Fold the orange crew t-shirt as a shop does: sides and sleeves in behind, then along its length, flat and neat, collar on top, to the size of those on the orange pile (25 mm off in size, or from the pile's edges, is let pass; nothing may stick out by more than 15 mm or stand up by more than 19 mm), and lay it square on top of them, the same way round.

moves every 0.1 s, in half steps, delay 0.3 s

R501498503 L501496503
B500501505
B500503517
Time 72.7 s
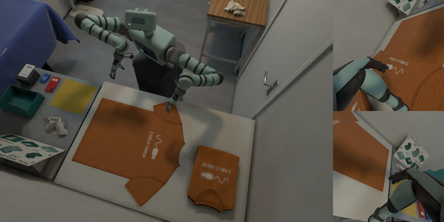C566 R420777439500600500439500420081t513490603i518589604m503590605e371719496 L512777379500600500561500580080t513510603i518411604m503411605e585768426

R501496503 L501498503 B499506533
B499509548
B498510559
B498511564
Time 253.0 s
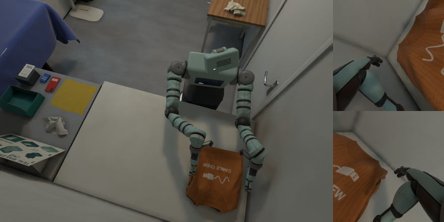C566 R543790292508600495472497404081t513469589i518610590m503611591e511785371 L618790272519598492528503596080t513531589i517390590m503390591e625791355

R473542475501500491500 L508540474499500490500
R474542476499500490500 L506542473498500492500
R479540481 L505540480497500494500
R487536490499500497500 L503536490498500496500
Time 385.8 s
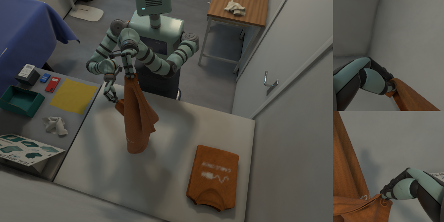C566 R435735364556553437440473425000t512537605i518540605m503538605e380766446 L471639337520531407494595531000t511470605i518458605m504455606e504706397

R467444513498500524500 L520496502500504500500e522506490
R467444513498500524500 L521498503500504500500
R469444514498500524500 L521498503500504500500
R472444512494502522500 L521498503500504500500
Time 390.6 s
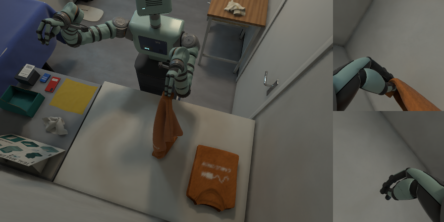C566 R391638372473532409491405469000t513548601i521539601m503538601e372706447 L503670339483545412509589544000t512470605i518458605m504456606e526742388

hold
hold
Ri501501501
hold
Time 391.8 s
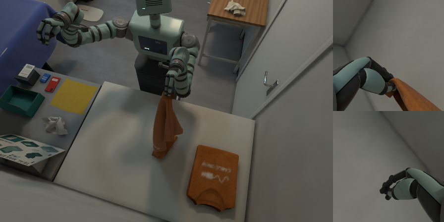C566 R391638372473532409491405469000t513547601i522540602m503538601e372706447 L503670339483545412509589544000t512470605i518458605m504456606e526742388

Rt496492502
Rt496491503i500502501
Rt496491502
Rt496493502i500501500
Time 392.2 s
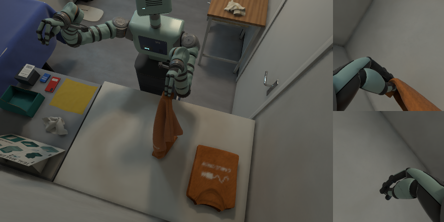C566 R391638372473532409491405469000t513547602i522540602m503538601e372706447 L503670339483545412509589544000t512470605i518458605m504456606e526742388

Rt496491502m500504502
Rt496493503i501499499m499504501
R509520505504498493500t495487504i501503501m499509503 L496490502
R517554507510492483500t495472505i502518503m499520504 L489482503499500502500
R521574507513490477500t495461504i502532503m499535504 L486478504497500501500
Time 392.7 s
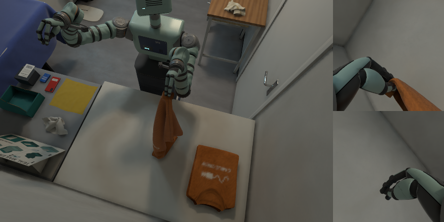C566 R391638372473532409491405469000t513547601i521540602m503538601e372706447 L503670339483545412509589544000t512470605i518458605m504456606e526742388

R522576510514490476500t496461502i502532500m499530501 L486476504496500500500
R523576508514490476500t500476500i500522499m501521499e485540505 L487476502
R523576508516490477500i499510499e485534510 L487476502496500502500
R523578508516490477500t502496499i497503500m501504500 L486476504
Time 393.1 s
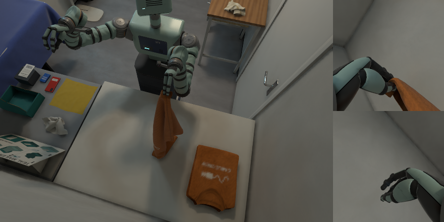C566 R394648373481540410482409463017t509526607i524555605m502556605e370711447 L501668339483545412509590544000t512470605i518458605m504456606e525740387

R523576508516488477500t502499499i496500501 L488474505497500501500
R523576508516488477500t502500499i496500501m500500501 L489476503497502501500
R523576508514490476500 L487476502496502500500
R521578507514490476500 L487478502496500500500
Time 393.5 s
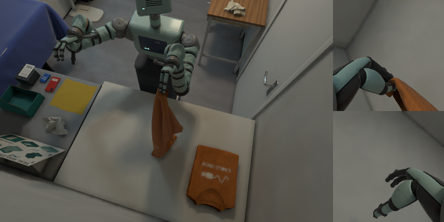C566 R399667375496551414469417453061t509503606i523576604m503576604e367720449 L497663339483542411508591542000t512470605i518458605m504456606e523736387

R522578506516490477500t501500499i499499500 L487476502496500502500
R524576507516490477500 L486476504
R523576508516488477500t502500500i499499501m500499501 L488476505497500501500
R527572506509492475500t501500500 L489476503
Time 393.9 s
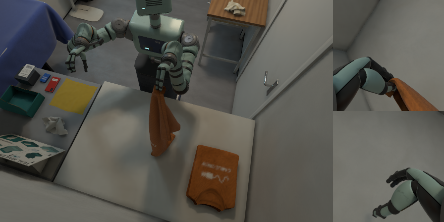C566 R404685376513558420459429442061t511503605i519576605m503577605e364730451 L494658338482540410508591539000t512470605i518458605m504456606e522732387

R530564504503498474500 L489478503497500501500
R534560501502502473500 L489482503496500502500
R537560500502502473500 L489482503
R537560500502502473500 L489480503497500501500
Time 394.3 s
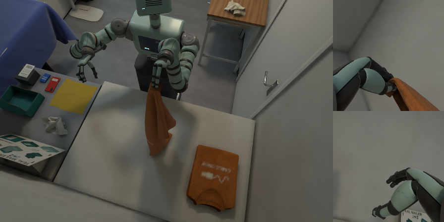C566 R410703377530562427452444433060t512503605i518576605m503576605e363741454 L491653338482539410508592538000t512470605i518458605m504456606e520728388

R534558501500504472500 L488480505496500500500
R534558501500504472500 L486480504
R536560502502502473500 L486480504497502501500
R537562500502502473500 L489480503
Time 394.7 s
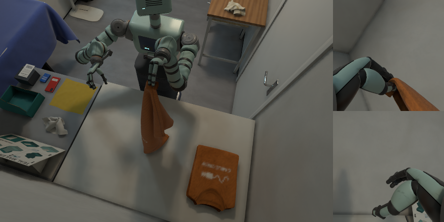C566 R416715377540556427442454433060t512503605i518575606m503576606e367754454 L488650338482537409507593537000t512470605i518458605m504456606e519725388

R535560499500502472500 L489480503497500501500
R534560501500502472500 L488480505e502484501
R534560501500504472500 L488480505497500501500
R537560500500504472500 L489480503497500501500
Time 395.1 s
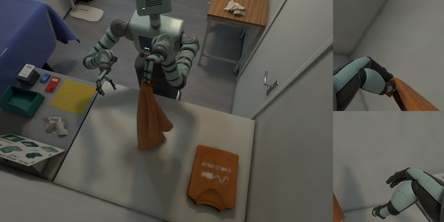C566 R425730377550545426431470435060t512503605i518575606m503575606e374769455 L484646338481535408507594535000t512470605i518458605m504456606e517722389

R537560500502502473500e539552529 L488480505497500501500
R536560502501502475500e537548533 L486480504496500500500
R534560501499502474500e540546535 L486480504
R524542502499502481500e527532525 L493486505
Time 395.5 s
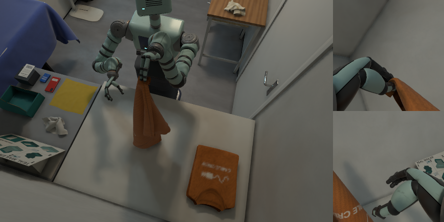C566 R433744376557533425424485436060t512503605i518575606m503575606e384783460 L481642338482534408506594533000t512470605i518458605m504456606e517718389

R510514503 L498492503499502502500
R503500502501500498500
hold
hold
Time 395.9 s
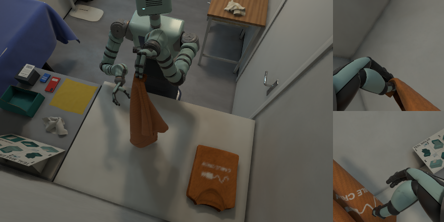C566 R439756376561523424422499438060t512503605i518575606m503575606e392793467 L478639338482532407507595532000t512470605i518458605m504456606e515715390

hold
hold
hold
hold
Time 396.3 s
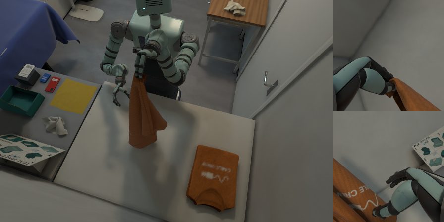C566 R440757376561522424422500438060t512503605i518575606m503575606e392793467 L478639338481532407506595531000t512470605i518458605m504456606e516715390

hold
hold
hold
hold
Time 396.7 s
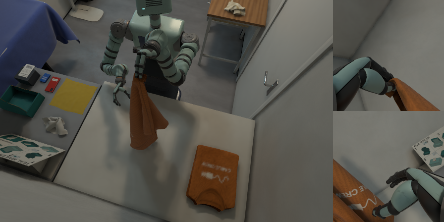C566 R440757376561522424422500438060t512503605i518575606m503575606e392793467 L478639338481532407506595531000t512470605i518458605m504456606e516715390

hold
hold
hold
hold
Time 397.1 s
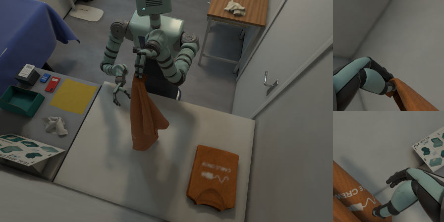C566 R440757376561522424422500438060t512503605i518575606m503575606e392793467 L478639338481532407506595531000t512470605i518458605m504456606e516715390

hold
hold
hold
Li495529481
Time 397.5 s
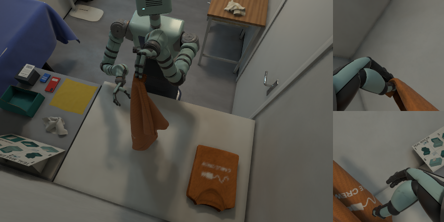C566 R440757376561522424422500438060t512503605i518575606m503575606e392793467 L478639338481532407506595531000t512470605i518458605m504456606e516715390

hold
hold
hold
hold
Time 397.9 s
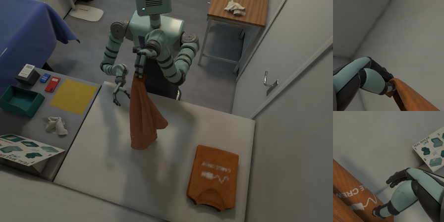C566 R440757376561522424422500438060t512503605i518575606m503575606e392793467 L478639338481532407506595531000t512470605i518458605m504456606e516715390

hold
hold
hold
hold
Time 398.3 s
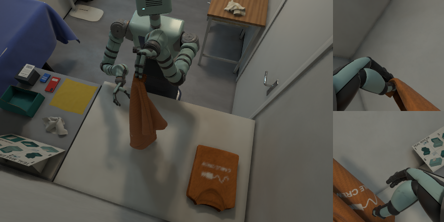C566 R440757376561522424422500438060t512503605i518575606m503575606e392793467 L478639338481532407506595531000t511470605i518458605m504456606e516715390

hold
hold
hold
hold
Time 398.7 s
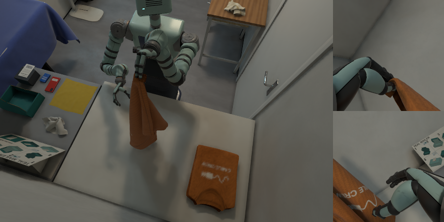C566 R440757376561522424422500438060t512503605i518575606m503575606e392793467 L478639338481532407506595531000t511470605i518458605m504456606e516715390

hold
hold
hold
hold
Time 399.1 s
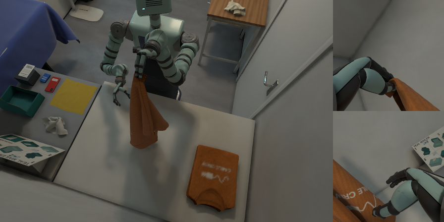C566 R440757376561522424422500438060t512503605i518575606m503575606e392793467 L478639338481532407506595531000t511470605i518458605m504456606e516715390

hold
hold
hold
hold
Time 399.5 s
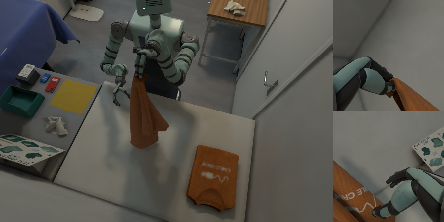C566 R440757376561522424422500438060t512503605i518575606m503575606e392793467 L478639338481532407506595531000t511470605i518458605m504456606e516715390

hold
hold
hold
hold
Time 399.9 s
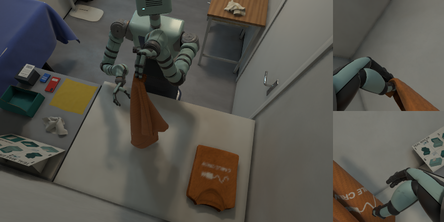C566 R440757376561522424422500438060t512503605i518575606m503575606e392793467 L478639338481532407506595531000t511470605i518458605m504456606e516715390

hold
hold
hold
hold
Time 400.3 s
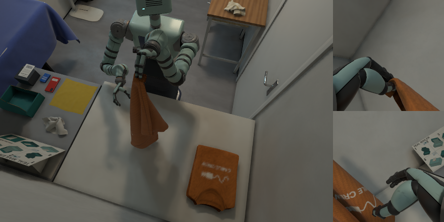C566 R440757376561522424422500438060t512503605i518575606m503575606e392793467 L478639338481532407506595531000t511470605i518458605m504456606e516715390

hold
hold
hold
hold
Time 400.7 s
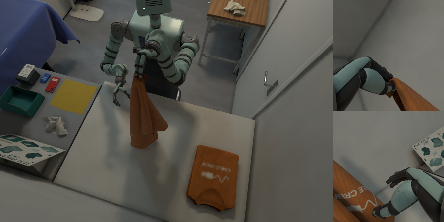C566 R440757376561522424422500438060t512503605i518575606m503575606e392793467 L478639338481532407506595531000t511470605i518458605m504456606e516715390

R503498502
R520504502500498500500
R537510500500496500500
R544512500498494499500
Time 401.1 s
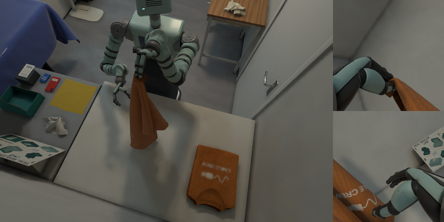C566 R440757376561522424422500438060t512503605i518575606m503575606e392793467 L478639338481532407506595531000t511470605i518458605m504456606e516715390

R546512501500494500500e518504492
R546512501500494500500e517502491
R544512500500494500500e518504492
R543512502500494500500e520506493
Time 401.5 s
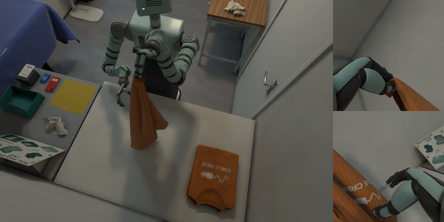C566 R446759376563522425424500436060t512503605i518575606m503575606e396795466 L478639338481532407506595531000t511470605i518458605m504456606e516715390

R543512502500494500500e520506493
R544512500500494500500e520504493
R541510501e518502492
R524506502500498500500e510500494
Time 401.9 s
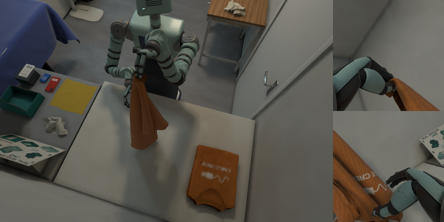C566 R455762375566522428426500433060t512503605i518575606m503575606e401796464 L478639338481532407506595531000t511470605i518458605m504456606e516715390

R508500502e501500498
Re498500499
hold
hold
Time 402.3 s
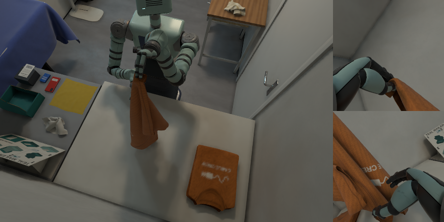C566 R464765375568522430428500430060t512503605i518575606m503575606e405797463 L478639338481532407506595531000t511470605i518458605m504456606e516715390

hold
hold
hold
hold
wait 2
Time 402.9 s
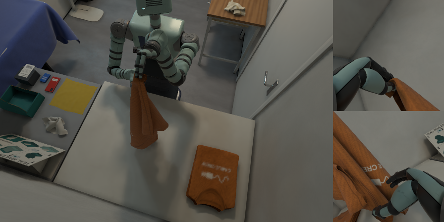C566 R464765375568522430428500430060t512503605i518575606m503575606e405797463 L478639338481532407506595531000t512470605i518458605m504456606e516715390

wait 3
R513508501498494499500
R529520498497490498500
R532524497497488498500
R532524497497488498500
R532524497497488498500
R533524498499488497500e499496495
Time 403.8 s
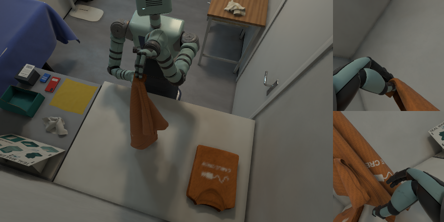C566 R467768375571521433431500428060t512503605i518575606m503575606e405797463 L478639338481532407506595531000t512470605i518458605m504456606e516715390

R532524497499488497500e498496492
R532522497498488499500e502498492
R535518490498490499500e506494485
R538516482498490499500
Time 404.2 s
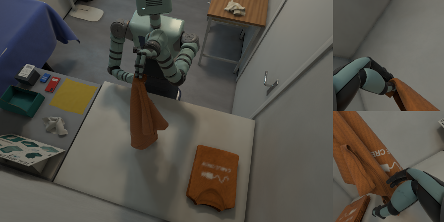C566 R476774374578518440439500421060t512503605i518575606m503575606e405797463 L478639338481532407506595531000t512470605i518458605m504456606e516715390

R539514481500488500500
R540514482502488501500
R540512479500488500500
R536510481500490500500
